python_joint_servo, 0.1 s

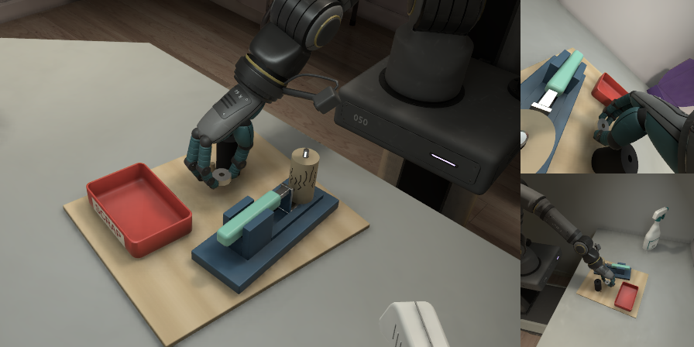R joints -34 19 -41 113 -2 18 23, 525 -45 803, -1 0 -100, 92 -39 -1, 16, tips 13 25 104, 20 53 105, 5 53 105. Torso joints 391. Camera 918 315 1259, -61 -46 -65, -65 76 6
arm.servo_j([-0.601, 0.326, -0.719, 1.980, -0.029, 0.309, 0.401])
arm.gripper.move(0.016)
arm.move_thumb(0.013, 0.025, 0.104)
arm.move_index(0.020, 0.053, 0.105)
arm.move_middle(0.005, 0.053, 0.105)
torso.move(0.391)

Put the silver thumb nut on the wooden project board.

arm.servo_j([-0.726, 0.423, -0.836, 1.978, -0.030, 0.306, 0.584])
arm.gripper.move(0.001)
arm.move_thumb(0.014, 0.040, 0.099)
arm.move_index(0.018, 0.045, 0.102)
arm.move_middle(0.005, 0.045, 0.102)
torso.move(0.392)
